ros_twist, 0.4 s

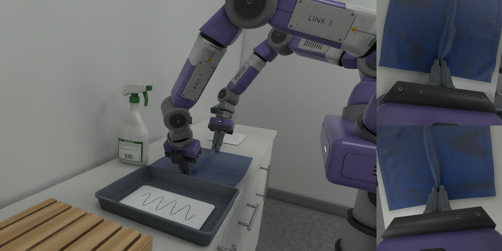R 506 -183 21, 0 47 -88, 100 0 0, 5. L 507 88 21, 1 -47 -88, -100 0 -1, 4. Camera 214 767 338, 39 -89 -23, -91 -42 7

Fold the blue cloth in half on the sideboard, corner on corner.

right_twist: {linear: {x: 0.028, y: 0.003, z: 0.124}, angular: {x: -0.01, y: -0.04, z: 0.00}}
right_gripper: {position: 0.001}
left_twist: {linear: {x: 0.026, y: 0.002, z: 0.124}, angular: {x: 0.00, y: -0.04, z: 0.00}}
left_gripper: {position: 0.001}
